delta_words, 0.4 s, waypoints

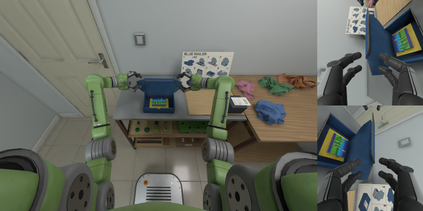R 140 445 540, -66 44 61, -4 -83 56, 41, tips 18 -28 146, 18 29 146, -18 28 146, -18 -28 146. L -131 442 542, 67 44 59, -6 83 -56, 40, tips 19 28 147, 18 -28 146, -18 -28 147, -18 28 147. Base. Camera 1540, 0 79 61, 100 0 0

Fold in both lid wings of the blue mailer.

R right 32 down 3 away 25 tipnear 27 cw 7 tipleft 1 close 1t500500500i500500500m500500500r500500500 L left 32 down 3 away 25 tipnear 27 ccw 7 open 1t500500500i500500500m500500500r500501500 B500500500
